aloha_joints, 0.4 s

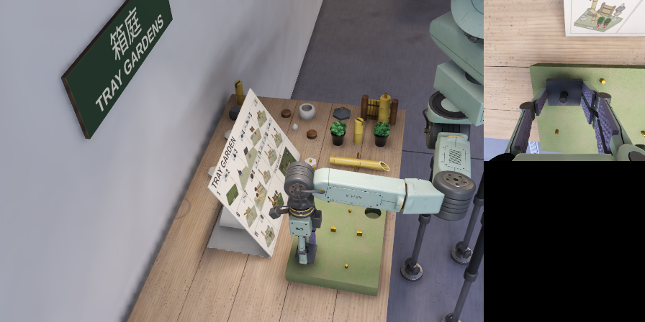R joints -60 105 83 87 79 101 6, 755 159 919, -1 9 -100, -57 -82 -7, 59. Torso joints 588. Base. Camera 1095 949 2091, -18 -70 -69, -94 33 -10
[-1.041, 1.836, 1.441, 1.519, 1.387, 1.764, 0.102, 0.49, 0.588, 0.000, 0.000, 0.000]

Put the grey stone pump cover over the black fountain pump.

[-1.042, 1.835, 1.443, 1.520, 1.382, 1.770, 0.101, 0.42, 0.588, 0.000, 0.000, 0.000]
